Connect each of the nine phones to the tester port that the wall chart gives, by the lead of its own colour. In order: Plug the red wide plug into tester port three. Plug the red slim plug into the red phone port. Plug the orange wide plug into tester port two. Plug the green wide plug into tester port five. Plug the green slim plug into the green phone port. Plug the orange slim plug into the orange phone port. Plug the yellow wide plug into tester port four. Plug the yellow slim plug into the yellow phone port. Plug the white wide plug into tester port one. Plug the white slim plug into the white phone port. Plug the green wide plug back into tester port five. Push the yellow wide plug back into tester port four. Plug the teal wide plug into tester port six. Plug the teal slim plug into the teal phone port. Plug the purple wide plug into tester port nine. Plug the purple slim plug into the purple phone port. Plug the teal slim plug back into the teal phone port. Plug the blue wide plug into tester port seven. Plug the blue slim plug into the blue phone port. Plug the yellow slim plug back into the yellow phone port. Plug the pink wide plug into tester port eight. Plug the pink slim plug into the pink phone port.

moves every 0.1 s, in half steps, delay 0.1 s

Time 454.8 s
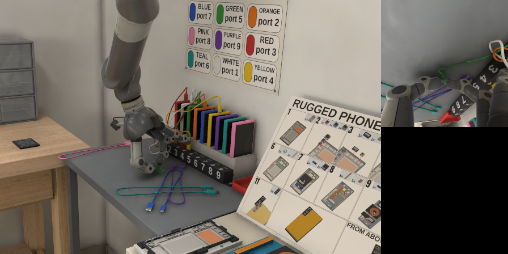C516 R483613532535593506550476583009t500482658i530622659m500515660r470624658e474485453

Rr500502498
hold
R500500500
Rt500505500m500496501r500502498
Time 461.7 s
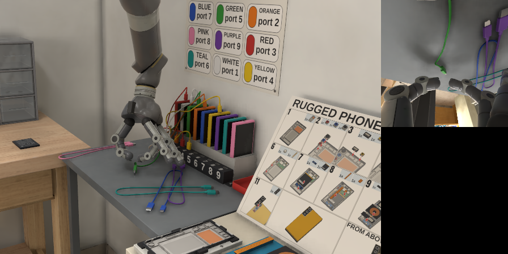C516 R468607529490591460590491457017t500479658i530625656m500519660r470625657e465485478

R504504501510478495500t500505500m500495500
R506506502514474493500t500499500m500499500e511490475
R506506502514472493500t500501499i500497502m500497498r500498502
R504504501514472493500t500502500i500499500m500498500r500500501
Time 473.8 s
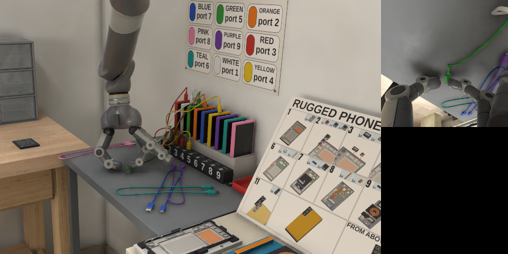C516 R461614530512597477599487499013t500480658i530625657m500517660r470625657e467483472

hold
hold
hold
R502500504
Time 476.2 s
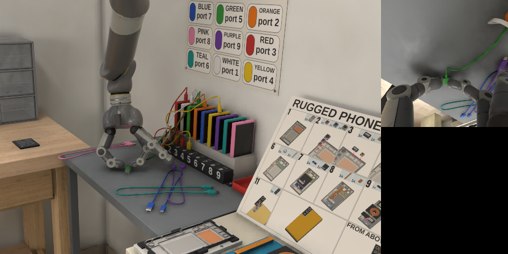C516 R462615533512597477599488499009t500483658i530623659m500516660r470625657e467484474

R500500506
R502500504m500499500
hold
R500500500
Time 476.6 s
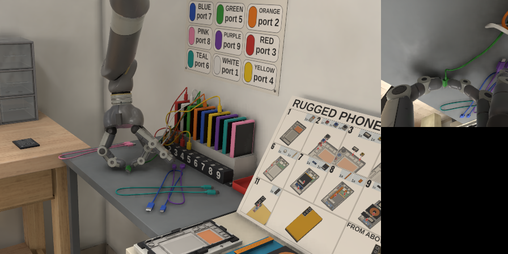C516 R462615534512597477599488499009t500483658i530623659m500516661r470625657e466485475

hold
hold
R500500500
Rm500500499
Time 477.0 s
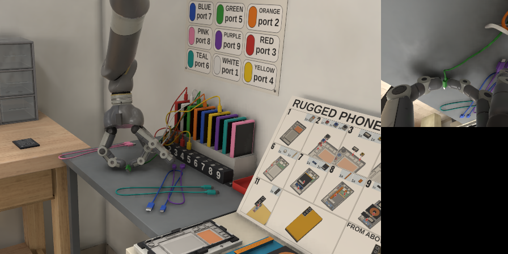C516 R462615534512597477599488499009t500483658i530623659m500515661r470625657e466485475

hold
hold
hold
hold
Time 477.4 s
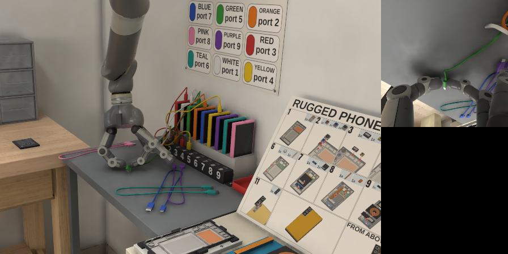C516 R462615534512597477599488499008t500483658i530623659m500515660r470625657e466485475

hold
hold
R503496497506498505500
R502494494512498508500
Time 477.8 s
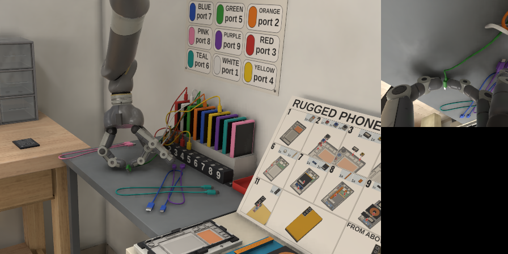C516 R462615534512597477599488499009t500483658i530623659m500515660r470625657e466485475

R502494491513498509500
R499496492512496508500e519504453
R495498496509498505500
R491498498
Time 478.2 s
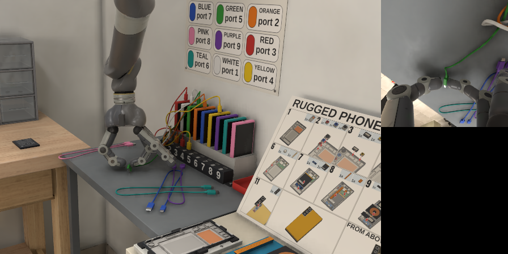C516 R462614533507599486600493501009t500483658i530623659m500515660r470625657e470484466

R491500498
R492502501
R492502501
R493502499
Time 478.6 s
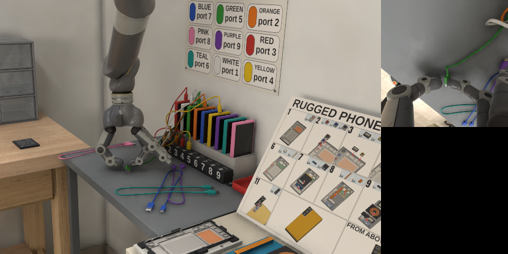C516 R461613533506599488600494500009t500483658i530623659m500515660r470625657e471484464

R494504498
R496504499
R497506500
R499506502m500500501
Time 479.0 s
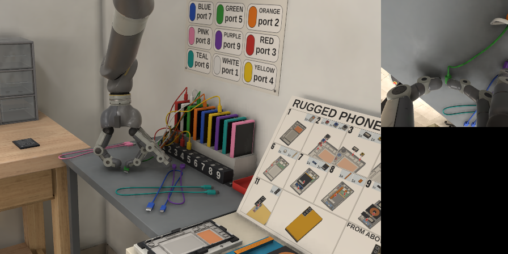C516 R459614533506599488600494500008t500483658i530623659m500515660r470625657e471484465

hold
hold
hold
R504502498
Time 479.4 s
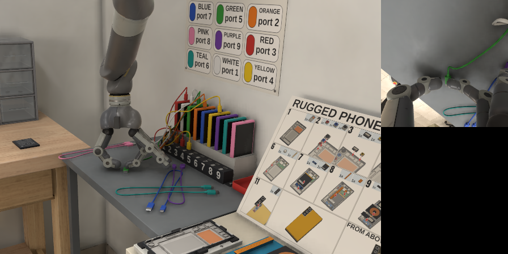C516 R459615533506599488600494500008t500483658i530623659m500515660r470625657e471485465

R508502499
R510502501
R510502501
Rm500502502
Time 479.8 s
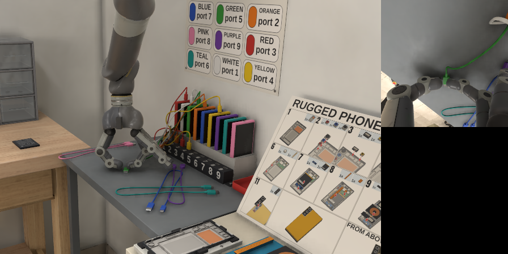C516 R461615533506599488600494500007t500483658i530623659m500514659r470625657e471485465

R503502500
hold
Rm500503502
Rt500501500i500502498m500502502
Rt500505500m500496501
